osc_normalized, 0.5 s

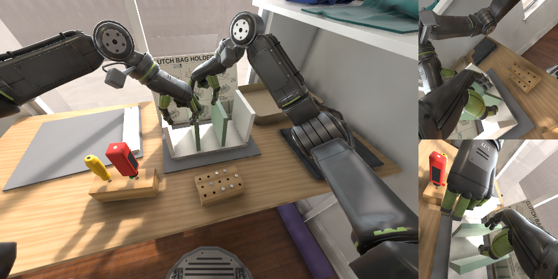R 547 17 237, -1 -1 -100, 31 95 -1, 46, tips 15 17 124, 24 77 126, 6 78 125, -9 41 66, -21 39 60. L 446 82 234, 0 0 -100, -11 99 0, 45, tips 15 -17 125, 24 -77 125, 6 -77 125, -10 -40 66, -21 -39 59. Base. Head 0 47. Camera 102 1 525, 68 0 -73, 0 -100 0

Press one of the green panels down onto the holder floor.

[0.002, -0.014, -0.001, 0.000, 0.000, 0.000, 0.05, 0.000, 0.000, 0.000, 0.000, 0.000, 0.000, 0.000, 0.000, 0.000, 0.000, 0.000, 0.000, 0.000, 0.000, 0.000, 0.002, -0.013, 0.001, 0.003, 0.001, 0.000, 0.05, 0.000, 0.000, 0.000, 0.000, 0.000, 0.000, 0.000, 0.000, 0.000, 0.000, 0.000, 0.000, 0.000, 0.000, 0.000, 0.495, -0.599, 0.345, 0.000, 0.000]
